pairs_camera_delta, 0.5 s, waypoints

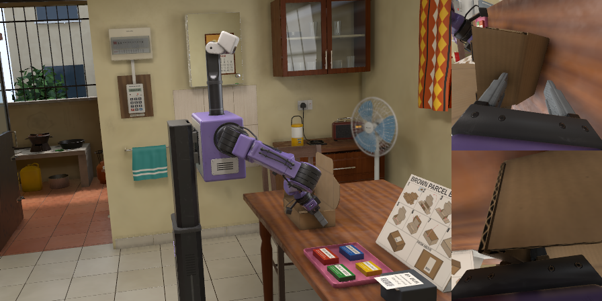R 422 311 2015, 62 77 15, -13 -9 99, 17. L 356 210 2284, 16 74 -66, -5 67 74, 71. Base. Camera 1476, -6 -98 -18

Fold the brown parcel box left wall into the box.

R: position x=+1 y=+10 z=+1 rotation rx=-0.3 ry=+0.3 rz=-1.8 grip=-1 | L: position x=+8 y=+11 z=-49 rotation rx=+5.6 ry=-1.3 rz=+0.8 | base forward=+0 left=+0 turn_left=+0.0
